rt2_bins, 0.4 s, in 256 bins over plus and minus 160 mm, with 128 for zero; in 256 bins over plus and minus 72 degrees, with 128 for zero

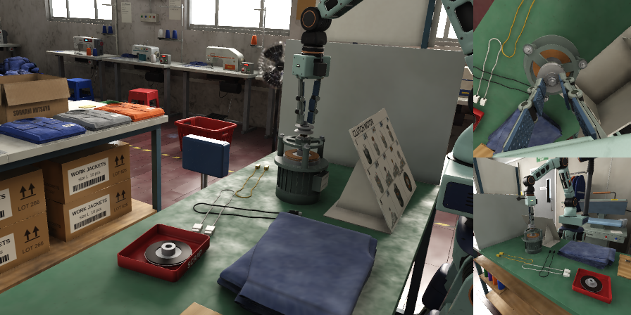R 507 -108 262, 0 0 -100, -50 -87 0, 28. Base. Camera 64 1067 520, 48 -82 -31, -86 -51 5

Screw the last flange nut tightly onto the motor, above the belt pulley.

0 129 127 128 128 128 214 203 128 128 128
